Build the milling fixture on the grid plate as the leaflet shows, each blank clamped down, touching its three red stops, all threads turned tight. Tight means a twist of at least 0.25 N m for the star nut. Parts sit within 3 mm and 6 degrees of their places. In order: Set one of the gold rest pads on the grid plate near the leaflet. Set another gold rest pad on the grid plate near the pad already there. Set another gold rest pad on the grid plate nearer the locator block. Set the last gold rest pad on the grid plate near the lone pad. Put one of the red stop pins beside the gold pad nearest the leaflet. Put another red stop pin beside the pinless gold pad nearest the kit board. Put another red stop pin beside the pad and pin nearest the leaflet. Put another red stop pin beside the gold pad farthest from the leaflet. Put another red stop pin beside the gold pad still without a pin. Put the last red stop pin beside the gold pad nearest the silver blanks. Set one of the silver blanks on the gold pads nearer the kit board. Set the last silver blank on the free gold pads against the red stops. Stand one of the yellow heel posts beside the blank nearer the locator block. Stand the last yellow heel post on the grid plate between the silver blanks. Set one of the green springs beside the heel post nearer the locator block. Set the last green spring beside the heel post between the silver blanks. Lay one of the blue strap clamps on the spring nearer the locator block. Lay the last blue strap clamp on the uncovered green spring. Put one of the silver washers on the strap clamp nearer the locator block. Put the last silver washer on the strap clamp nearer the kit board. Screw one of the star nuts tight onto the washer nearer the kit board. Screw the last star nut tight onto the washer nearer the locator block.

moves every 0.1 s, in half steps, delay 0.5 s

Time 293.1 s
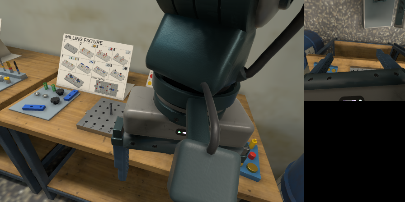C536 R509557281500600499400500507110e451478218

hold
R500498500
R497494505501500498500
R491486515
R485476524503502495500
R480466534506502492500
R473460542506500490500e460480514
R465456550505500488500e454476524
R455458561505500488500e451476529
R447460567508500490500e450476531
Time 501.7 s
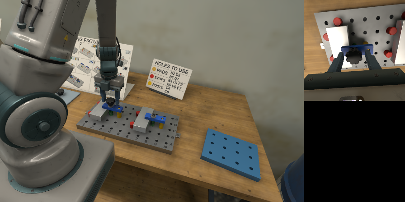C536 R463616399500600500597500475054e470479358

R502500500500602500500
R500500500500614502500e457494509
R500500500500616502500
R500500500500616502500
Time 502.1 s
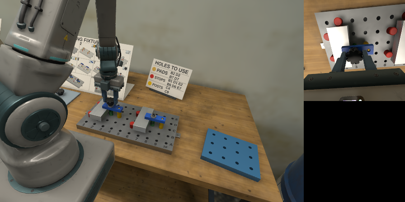C536 R463616399500600500596500474040e470479358

R500500500500616502500
R500500500500616502500
R500500500500616502500
R500500500500616502500
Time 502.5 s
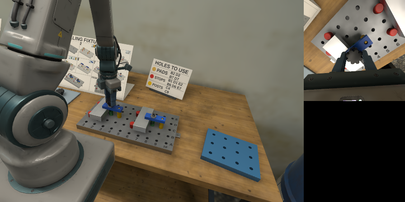C536 R463616399500600500556500417040e464478359

R500500500500616500500
R500502502500616500500
R500502502500614502500
R500502502500614502500
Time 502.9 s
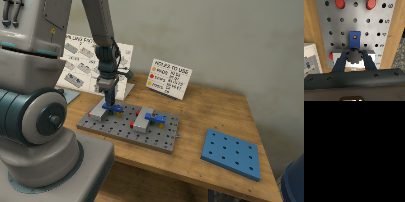C536 R463616399500600500476500403040e456478361

R500502502500614502500e461504510
R500502502500616502500
R500502502500616502500
R500502502500616502500
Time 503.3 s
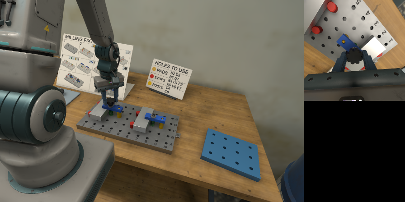C536 R463616398500600499412500453040e450478363

R500502502500614502500
R500502502500614502500
R500502502500616502500
R500502502500616502500
